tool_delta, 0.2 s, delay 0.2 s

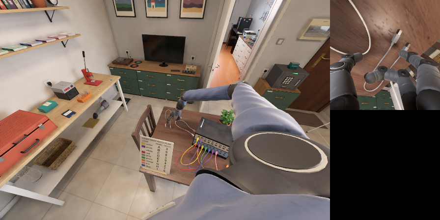R 70 948 825, -31 95 4, -88 -27 -40, 58, tips 0 -70 174, 15 46 178, -15 -25 119. Base. Camera 1738, 0 69 72, 100 0 0

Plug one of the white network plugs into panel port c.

R505504501499501500499t500501499i500500501 B500500500
